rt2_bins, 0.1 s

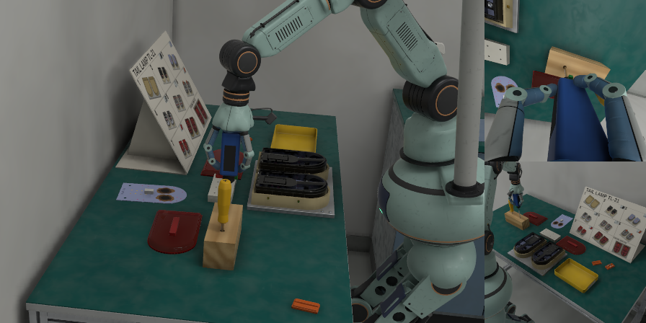R 467 296 199, 3 6 -100, 19 98 7, 35, tips 0 -20 143, 30 5 145, -20 17 145. Base. Camera 321 1789 871, 7 -91 -40, -99 -10 6

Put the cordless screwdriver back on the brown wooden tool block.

0 128 128 122 128 128 128 219 128 128 128 128 128 128 127 128 129 128 128 128
